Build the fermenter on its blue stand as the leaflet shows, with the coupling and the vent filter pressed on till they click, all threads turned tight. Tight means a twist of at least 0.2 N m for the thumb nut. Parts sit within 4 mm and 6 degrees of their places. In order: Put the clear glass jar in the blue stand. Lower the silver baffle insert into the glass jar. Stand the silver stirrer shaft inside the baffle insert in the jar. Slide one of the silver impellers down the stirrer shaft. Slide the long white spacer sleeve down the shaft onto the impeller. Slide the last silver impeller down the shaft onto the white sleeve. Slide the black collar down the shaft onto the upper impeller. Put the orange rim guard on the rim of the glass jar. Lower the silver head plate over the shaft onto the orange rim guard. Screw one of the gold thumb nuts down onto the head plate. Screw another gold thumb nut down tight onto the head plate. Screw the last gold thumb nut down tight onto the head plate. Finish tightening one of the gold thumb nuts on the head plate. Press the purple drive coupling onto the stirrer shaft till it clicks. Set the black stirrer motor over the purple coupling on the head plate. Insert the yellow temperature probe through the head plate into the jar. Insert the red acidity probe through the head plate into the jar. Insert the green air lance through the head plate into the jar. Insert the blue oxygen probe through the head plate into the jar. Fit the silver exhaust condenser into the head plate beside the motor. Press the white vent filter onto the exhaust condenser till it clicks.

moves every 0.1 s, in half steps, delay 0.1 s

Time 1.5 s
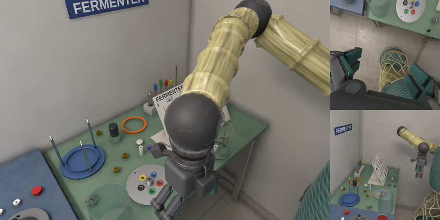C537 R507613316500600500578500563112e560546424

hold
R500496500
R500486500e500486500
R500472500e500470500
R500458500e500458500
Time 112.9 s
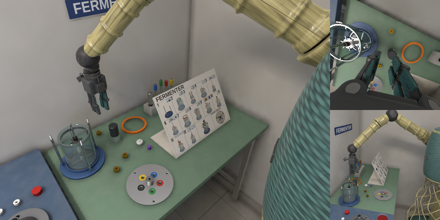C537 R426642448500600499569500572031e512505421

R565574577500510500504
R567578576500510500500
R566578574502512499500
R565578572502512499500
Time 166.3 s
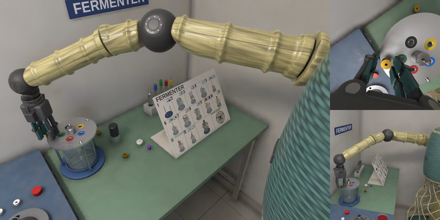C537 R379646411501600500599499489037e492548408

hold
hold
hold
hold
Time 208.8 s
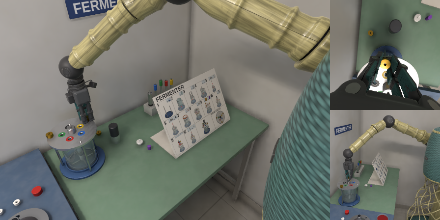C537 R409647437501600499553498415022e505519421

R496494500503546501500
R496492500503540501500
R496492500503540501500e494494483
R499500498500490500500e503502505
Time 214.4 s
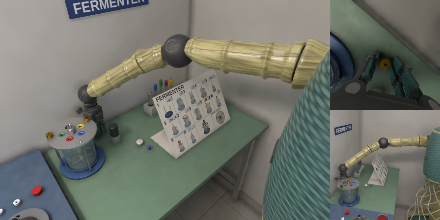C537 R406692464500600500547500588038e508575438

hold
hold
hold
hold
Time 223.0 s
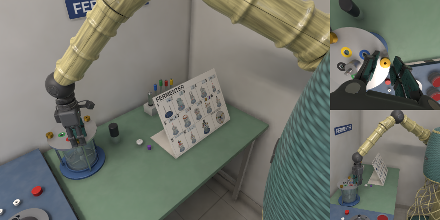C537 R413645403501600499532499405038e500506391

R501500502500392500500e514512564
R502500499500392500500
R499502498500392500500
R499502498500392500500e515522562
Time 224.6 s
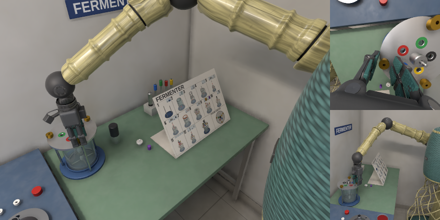C537 R412645403501600500469501595038e511527435

R499500498500392500500e508532525
R501500497500392500500
R500500500500392500500e507534523
R500502500500392500500
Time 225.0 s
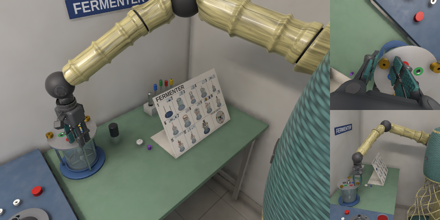C537 R413645403501600500406501534038e513533440

R500500500500392500500
R500500500499394498500e505528515
R502500499499398498500
R502502499498414501500
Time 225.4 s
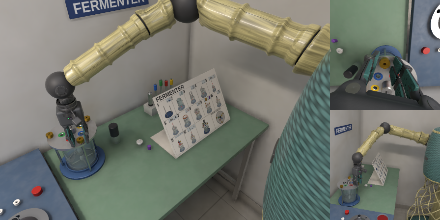C537 R412645403501600500410501456038e514539444

R499500498498436501500e504514509
R499498498500466500500
R500498500500488500500
hold
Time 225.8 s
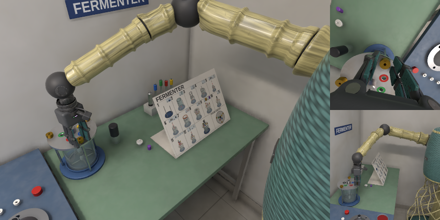C537 R413645403501600499441500419038e515542446

R500500500500500500481
hold
hold
hold
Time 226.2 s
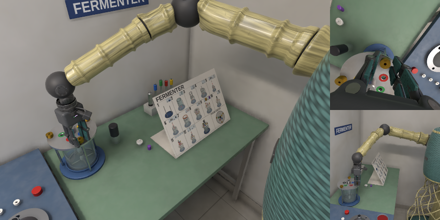C537 R412645403501600499442500419026e515542446

hold
hold
R502500499500544500495e496494496
R500500500500586500500
R499500498500602500500e494480487
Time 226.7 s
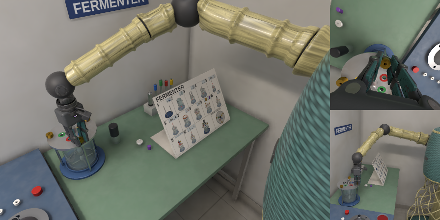C537 R412645403501600499439500421023e515542445

R499500498502604499500
R499500498502606499500e494474483
R499500498502606499500
R497500499500608500500e493474481
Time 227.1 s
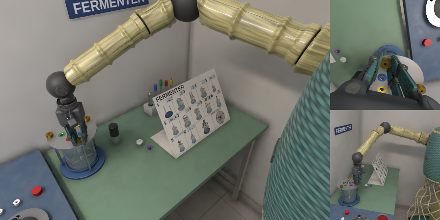C537 R413645403501600499401501485023e514537442

R497498499501610502500
R496498497503608501500e490472476
R496498500502610499500
R496498500500608500500
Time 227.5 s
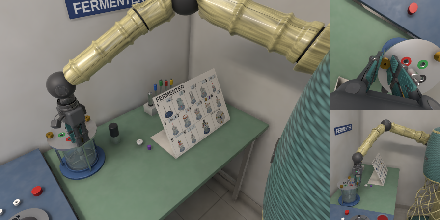C537 R413646403501600499421501561023e512531438

R496498500501610502500e491466469
R496498500501610502500
R496498500503610501500e488466463
R496496500503610501500
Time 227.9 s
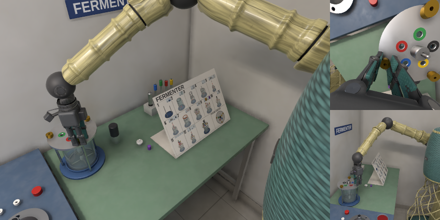C537 R413646403501600499500501600022e510524432

R496496500503610501500
R496496500503608501500e487466453
R496496500503608501500
R496496502501608502500
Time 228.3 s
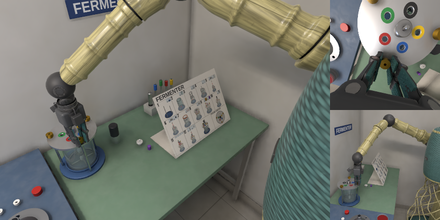C537 R413646403501600499566500575022e507517423

R496496502503608501500e486472446
R496496502502610499500
R496496502502610499500
R496494502503610501500
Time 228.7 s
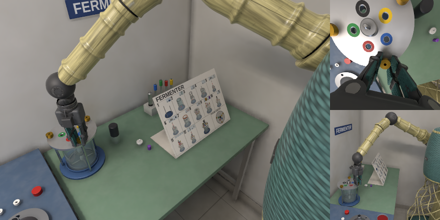C537 R413646403501600499600499494022e505512412

R496494500503608501500e486478437
R496494500503608501500
R496494502502608499500
R498494501502590499500e487490444
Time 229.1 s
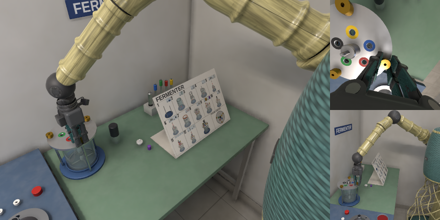C537 R413646403501600499572498431022e501508400

R497494499503566501515
R497494499503538501500
R497494499503514501500
hold
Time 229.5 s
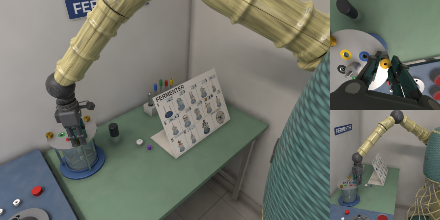C537 R413646403501600499518499402036e499506390

R501500502500498500500
R501500502500464500500
R500500500500420500500e510506551
R500500500500398500500
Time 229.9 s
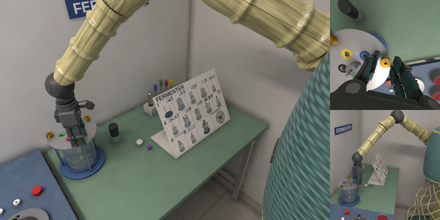C537 R412645403501600500527499404038e500506391

R501500502500394500500
R502502499499392498500e514518564
R501500497499392498500
R500500500498392501500
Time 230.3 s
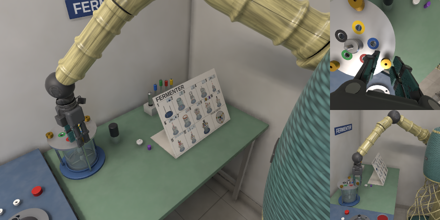C537 R413645403501600500587499451038e503509404

R500500500498392501500e516524559
R500500500500392500500
R500500500500392500500e514530555
R500500500500392500500
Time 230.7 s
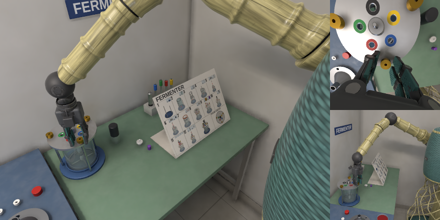C537 R413646403501600500595499530038e506513416

R500502500500392500500
R502500499500392500500e512534546
R502500499499394498500
R500502500500394500500
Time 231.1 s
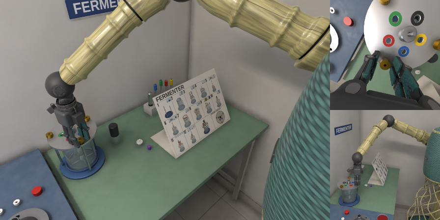C537 R413645403501600500544500590038e509520427

R500502500498392501500e513534538
R501500497500390500500
R500500500500392500500e512534532
R500500500500392500500
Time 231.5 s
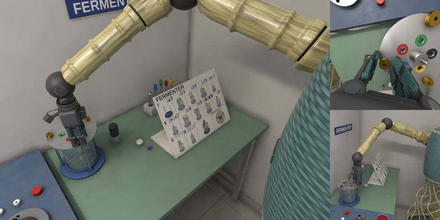C537 R413645403501600499475501597038e511527435

R500500500500392500500e510534529
R501500497500390500500
R500500500500392500500
R500500500500392500500e508530521
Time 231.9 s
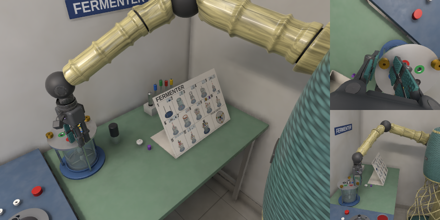C537 R413645403501600500408501539038e513534440

R500500500500392500500
R502502499499394498500e509528518
R499498498500396500500
R499500498500412500500e506522513
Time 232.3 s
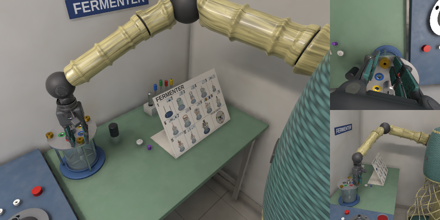C537 R413645403501600500405500470038e514539444

R499500498500432500500
R501502502500460500500
R500500500500484500500
hold
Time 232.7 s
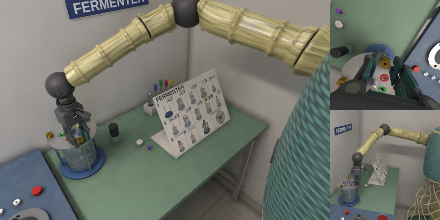C537 R412645403501600500439500421038e515543446

R501498497500500500481
hold
hold
R500500500
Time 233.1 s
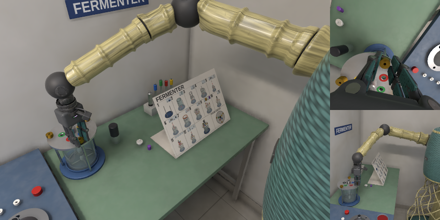C537 R412645403501600500440500420028e515542446

hold
R500500500500500500495
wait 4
R498502501
hold
hold
R498502501500544500500
R498502501500586500500e496486491
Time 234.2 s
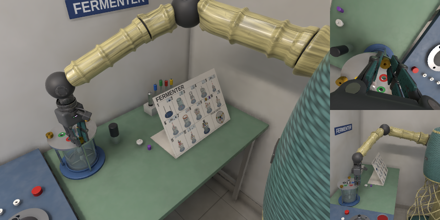C537 R413645403501600500438500422023e515543446

R498502501500602500500
R498502501500604500500e496478488
R498500501502606499500
R498500501502608499500e493472481
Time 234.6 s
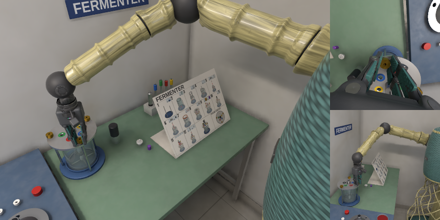C537 R413645403501600499401501486023e514539444

R497500499503610501500
R497500499503610501500e492474479
R496500500502610499500
R496500500500610500500
